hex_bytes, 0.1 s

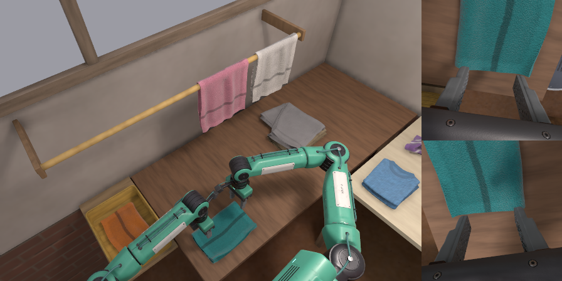R 66 1125 625, -3 100 -9, -63 5 78, 54. L -73 1126 504, 8 100 0, 63 -5 -77, 55. Base. Camera 1258, -3 76 65, 100 4 0

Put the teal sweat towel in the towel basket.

80382982A8097F580181C8037CE82E7EB8057FF7F0800800800
